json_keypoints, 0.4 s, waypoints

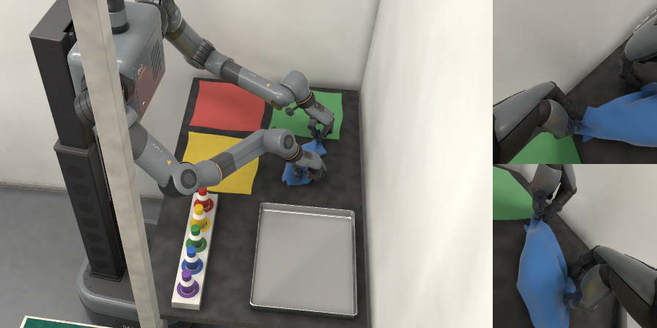R 594 85 26, 1 0 -100, 92 38 1, 38, tips 17 20 124, 26 74 125, 6 74 125, -13 41 66. L 608 244 57, 0 -1 -100, -100 0 0, 0, tips 15 -36 124, 24 -50 125, 6 -50 124, -14 -42 56. Base. Camera 650 -1233 1492, -13 66 -74, 98 22 2
{"right": {"points": [592.8, 85.3, 145.6, 567.2, 74.0, 25.4, 620.7, 96.3, 25.9], "thumb": [16.6, 19.6, 123.6], "index": [26.0, 74.2, 124.6], "middle": [5.6, 73.9, 124.8], "ring": [-13.2, 40.7, 66.2]}, "left": {"points": [608.0, 244.7, 176.5, 598.4, 243.7, 56.5, 618.4, 243.7, 56.6], "thumb": [15.0, -36.3, 123.9], "index": [23.7, -49.9, 124.7], "middle": [5.6, -49.8, 123.7], "ring": [-13.5, -42.4, 56.1]}, "base": [0.0, 0.0, 0.000]}

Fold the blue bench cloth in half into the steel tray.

{"right": {"points": [592.8, 85.0, 141.3, 567.3, 73.7, 21.1, 620.7, 95.9, 21.6], "thumb": [16.7, 19.5, 123.5], "index": [25.7, 74.3, 124.6], "ring": [-13.3, 40.9, 67.0]}, "left": {"points": [607.8, 244.7, 176.7, 598.0, 243.8, 56.7, 618.3, 243.7, 56.7], "thumb": [20.7, -65.9, 110.6], "index": [22.7, -33.6, 117.6], "middle": [5.6, -39.1, 116.8], "ring": [-13.4, -42.1, 56.9]}}
